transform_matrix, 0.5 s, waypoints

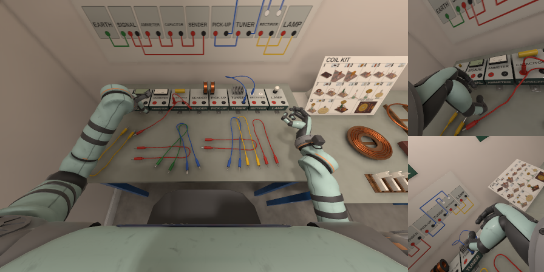R 432 -297 198, 77 64 -1, 64 -77 0, 11, tips 14 23 91, 14 57 91, 5 36 62. L 510 257 121, 18 -26 -95, -79 -61 2, 11, tips 15 -23 90, 14 -56 92, 5 -36 62. Base. Head 0 55. Camera 104 0 578, 50 0 -86, 0 -100 0
right matrix: 0.003 0.637 0.771 0.432 0.005 -0.771 0.637 -0.297 1.000 0.003 -0.005 0.198; gripper: 0.011; thumb: 0.014 0.023 0.091; index: 0.014 0.057 0.091; middle: 0.005 0.036 0.062
left matrix: 0.587 -0.789 0.179 0.510 -0.745 -0.614 -0.262 0.257 0.317 0.020 -0.948 0.121; gripper: 0.011; thumb: 0.015 -0.023 0.090; index: 0.014 -0.056 0.092; middle: 0.005 -0.036 0.062
base: 0.000 0.000 0.000
head: 0.001 0.962

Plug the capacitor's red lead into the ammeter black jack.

right matrix: 0.002 0.638 0.770 0.432 0.006 -0.770 0.638 -0.297 1.000 0.003 -0.005 0.198; thumb: 0.015 0.023 0.090; index: 0.014 0.056 0.091; middle: 0.005 0.037 0.063
left matrix: 0.640 -0.768 0.018 0.497 -0.768 -0.640 -0.024 0.274 0.030 0.001 -1.000 0.118; index: 0.015 -0.057 0.092; middle: 0.005 -0.037 0.062
head: 0.000 0.960
